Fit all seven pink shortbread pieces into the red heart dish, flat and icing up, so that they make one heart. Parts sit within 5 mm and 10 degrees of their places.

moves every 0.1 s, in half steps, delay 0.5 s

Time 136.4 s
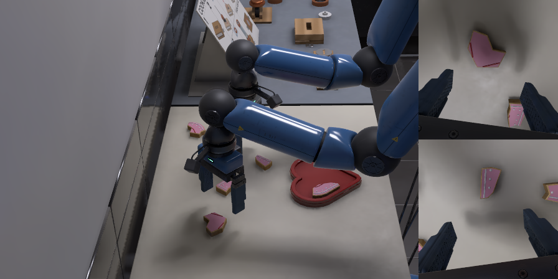C534 R508743601501600499449500414094e585702612 L495743544500600500436500577094e571699521

R463506536500528502500 L504516557
R485502514502512501500 L502512524
R496498501
hold
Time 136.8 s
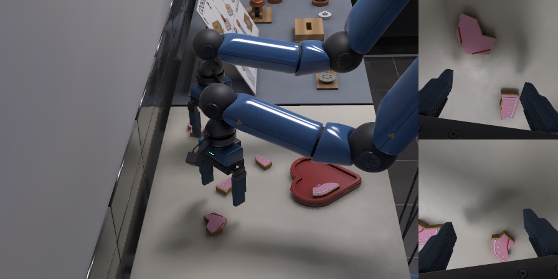C534 R491744617501600500417501445094e568693618 L496743550500600500435500576094e569698525

hold
R498512507500500500465
R496522516500500500460
R496526516500500500460
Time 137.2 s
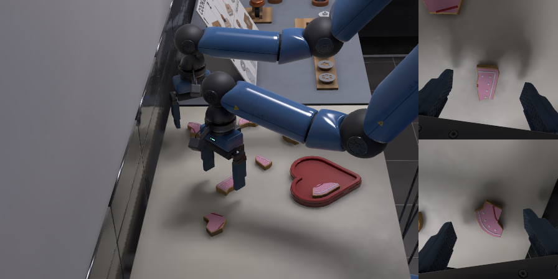C534 R480746629501600500404500472094e559687622 L496746568500600499434501575094e567695531

R497526511500500500468
R499518504
R500508500
hold
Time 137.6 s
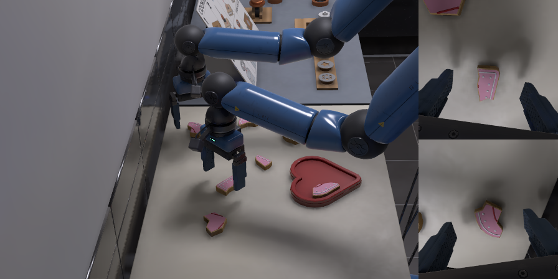C534 R480747629500600500404500472094e559687622 L496746567500600500434500575094e567695531

hold
R500500500500500500484
hold
hold
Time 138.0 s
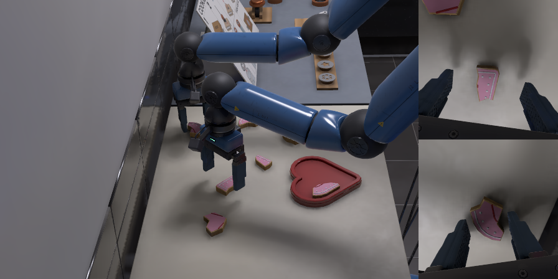C534 R479752631501600500404501472052e558685623 L496746567500600500434500575094e567695531

hold
R500500500500500500497
hold
hold
